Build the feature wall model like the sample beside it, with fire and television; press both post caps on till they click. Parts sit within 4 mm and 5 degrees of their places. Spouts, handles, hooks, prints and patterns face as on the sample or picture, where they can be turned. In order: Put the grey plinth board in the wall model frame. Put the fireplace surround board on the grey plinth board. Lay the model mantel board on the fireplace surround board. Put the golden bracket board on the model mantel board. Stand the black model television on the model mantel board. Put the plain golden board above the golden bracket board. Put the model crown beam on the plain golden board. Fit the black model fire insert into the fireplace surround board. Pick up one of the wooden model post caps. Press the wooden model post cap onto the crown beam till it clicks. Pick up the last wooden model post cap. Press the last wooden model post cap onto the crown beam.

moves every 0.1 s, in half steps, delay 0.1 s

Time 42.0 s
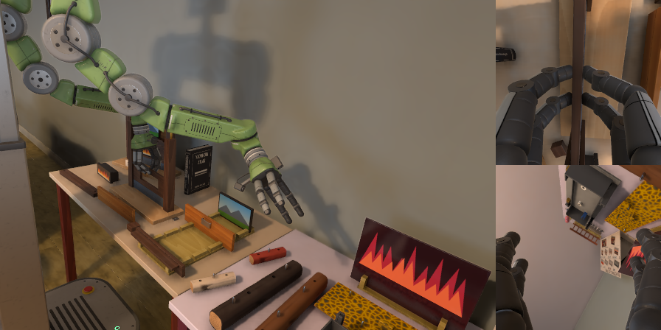C520 R533590419546552428550552569126t518426647i518574647m482574647r482426647e431535452 L417624541523597488432507427005t518509646i518488646m482489646r482510646e336542515

L497500500t500484492i500524488m500525487r500477488
Lt500494498i500509497m500509497r500492497
Lt500501500i500499500m500499500r500501500
Lt500501500i500499500m500499500r500501500
Lt500501500i500499500m500499500r500501500
Lt500502500i500498500m500498500r500502500
Lt500503499i500497499m500497499r500503499
L499500499
Lt500502500i500499500m500499500r500503500
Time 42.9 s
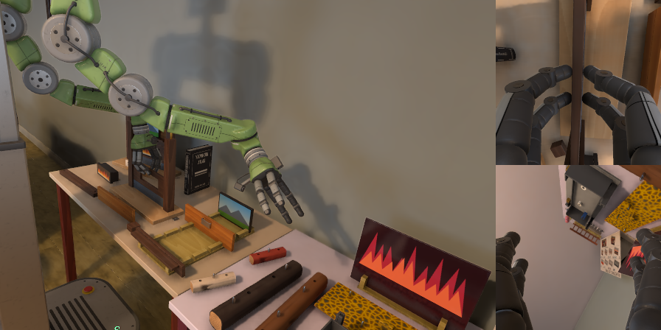C520 R533590419546552428550552569126t518426647i518574647m482574647r482426647e431535452 L416625541523597488433507427012t518513646i518485646m482485646r482513647e336542515

Lt500502501
L497496500t500505501i500497501m500497501r500505501
L497488500t500506500i500495500m500495500r500506500
L499474499t500505500m500495500r500505500
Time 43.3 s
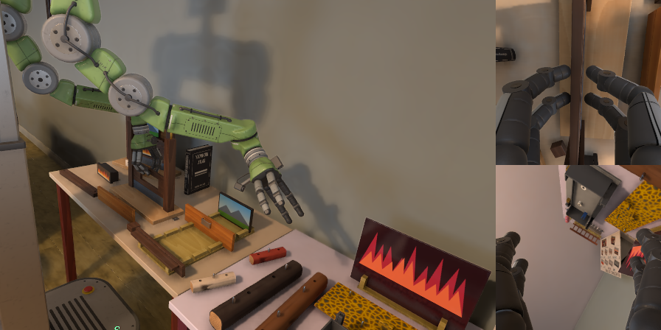C520 R533590419546552428550552569126t518426647i518574647m482574647r482426647e431535452 L416624541523597488433507427017t518517647i518483646m482483646r482516646e336542515

L504456496i500497500
L507444487501500501500
L512448466504500504500
L510464444505500506500
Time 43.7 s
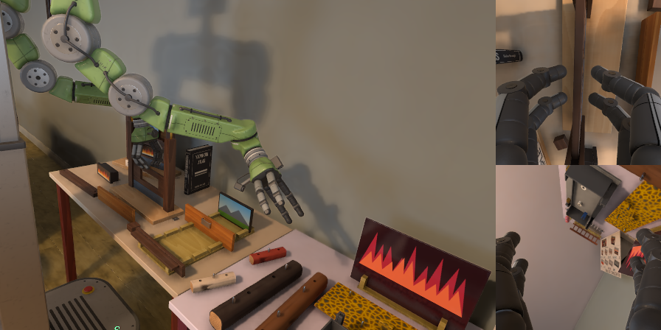C520 R533590419546552428550552569126t518426647i518574647m482574647r482426647e431535452 L417616540523597489433507426026t518521647i518479646m482479646r482521646e335540514

L485490437505500509500
L458512441504500510500
L452520452503500509500
L457520463
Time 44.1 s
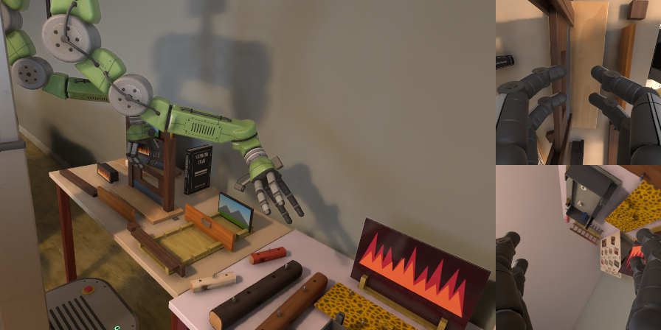C520 R533590419546552428550552569126t518426647i518574647m482574647r482426647e431535452 L415613528517598493432506427026t518521647i518479646m482478646r482521647e330538513

L470514477500500503500
L478510485500500503500
L490504493501500501500
hold
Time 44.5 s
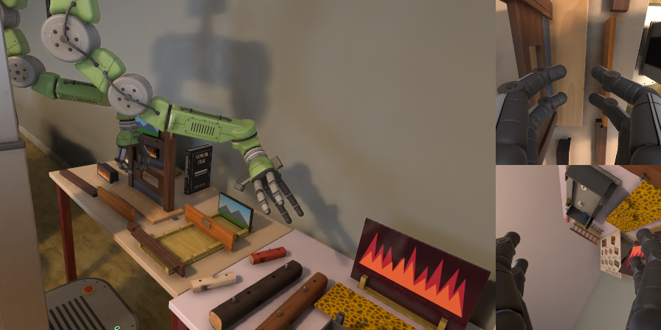C520 R533590419546552428550552569126t518426647i518574647m482574647r482426647e431535452 L408616523514599494432505427026t518521647i518479646m482478646r482521647e325537513

hold
L497498500
hold
B497494500
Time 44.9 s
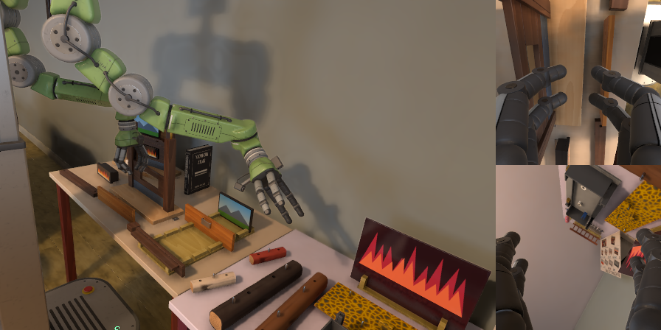C520 R533590419546552428550552569126t518426647i518574647m482574647r482426647e431535452 L407616522513599495432505427026t518521647i518479646m482478646r482521647e324537513

B491484500
B483472500
B477462500
B472453500
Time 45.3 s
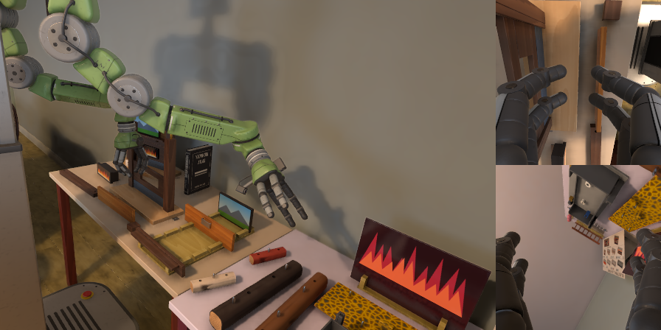C520 R535589412546551428550552569126t518426647i518574647m482574647r482426647e433535445 L409617515514599494432505427026t518521647i518479646m482478646r482521647e326537506

B468448499
B467446499
B468447500
B470450500
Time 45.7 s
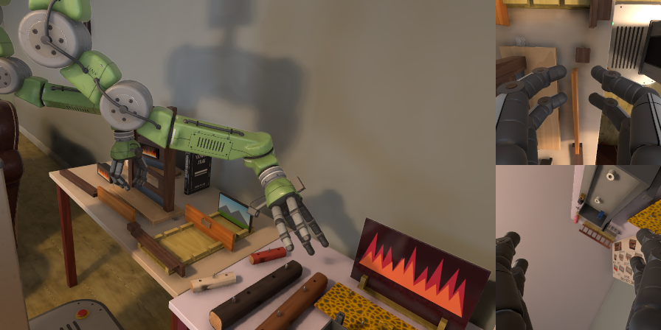C520 R543590381546552428550552570126t518426647i518574647m482574647r482426647e441535414 L418616484513599495432505427026t518521647i518479646m482478646r482521647e335537476

B473455500
B478463500
B484473500
B490485500
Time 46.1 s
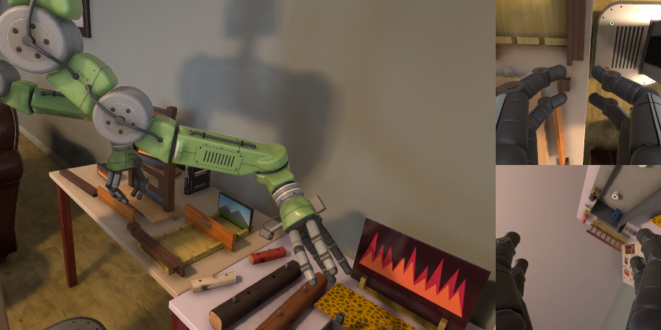C520 R548590364546552428550552570126t518426647i518574647m482574647r482426647e446535399 L423616467513599495432505427026t518521647i518479646m482478646r482521647e339537460

hold
hold
hold
hold
